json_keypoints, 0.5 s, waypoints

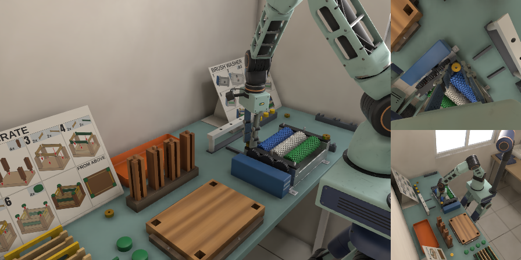R 427 -46 113, 0 -1 -100, 91 -42 1, 30. Base. Camera -110 820 654, 61 -66 -45, -73 -68 0
{"arm": {"points": [426.7, -45.2, 233.1, 404.4, -35.6, 112.9, 450.1, -56.8, 113.3]}, "base": [0.0, 0.0, 0.000]}

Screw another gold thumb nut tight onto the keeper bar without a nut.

{"arm": {"points": [426.4, -45.7, 233.3, 409.7, -38.6, 113.1, 444.3, -54.6, 113.4]}, "base": [0.0, 0.3, 0.000]}
